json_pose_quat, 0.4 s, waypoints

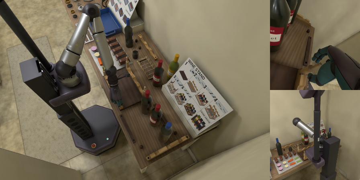R 289 -197 142, 1 -3 -100, -26 -97 3, 40, tips 15 19 124, 23 74 125, 7 74 125, -10 40 66, -21 40 59. Base. Camera 165 -731 1255, 20 44 -87, 89 -45 -2
{"arm": {"position": [0.289, -0.197, 0.142], "rotation": [0.017, 0.991, -0.129, 0.006], "gripper": 0.040, "thumb": [0.015, 0.019, 0.124], "index": [0.023, 0.074, 0.125], "middle": [0.007, 0.074, 0.125], "ring": [-0.010, 0.040, 0.066], "little": [-0.021, 0.040, 0.059]}, "base": [0.000, 0.000, 0.000]}

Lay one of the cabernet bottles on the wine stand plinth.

{"arm": {"position": [0.288, -0.198, 0.207], "rotation": [0.017, 0.991, -0.130, 0.005]}}
